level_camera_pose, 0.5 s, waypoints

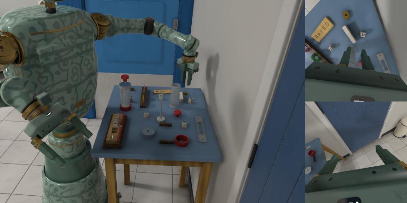R -194 450 514, 72 63 -28, -36 0 -93, 110. L 197 584 1211, -1 100 0, 68 1 -73, 30. Base. Camera 717, 2 51 86, 100 -3 0
R452612379572563472464500407110 L549646553499600500568501427030 B500500500

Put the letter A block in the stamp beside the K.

R452612378 L559665554500600500573500432030
